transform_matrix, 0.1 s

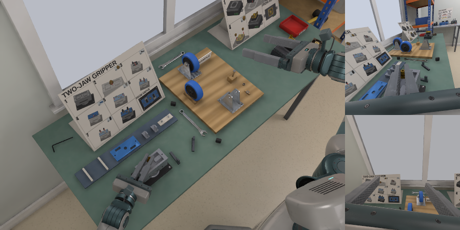R 499 -341 515, 94 17 -30, 10 -97 -24, 128. L 555 70 142, 43 -88 -21, -90 -44 0, 12. Base. Camera 173 350 1212, 37 -38 -85, -66 -75 4
right matrix: 0.334 0.100 0.937 0.499 -0.196 -0.965 0.173 -0.341 0.922 -0.241 -0.303 0.515; gripper: 0.128
left matrix: 0.095 -0.900 0.426 0.555 -0.193 -0.437 -0.879 0.070 0.977 0.001 -0.215 0.142; gripper: 0.012
base: 0.000 0.000 0.000

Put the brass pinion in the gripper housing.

right matrix: 0.333 0.099 0.938 0.499 -0.196 -0.965 0.172 -0.341 0.922 -0.241 -0.302 0.515
left matrix: 0.065 -0.898 0.435 0.550 -0.125 -0.440 -0.889 0.065 0.990 0.004 -0.141 0.132; gripper: 0.000
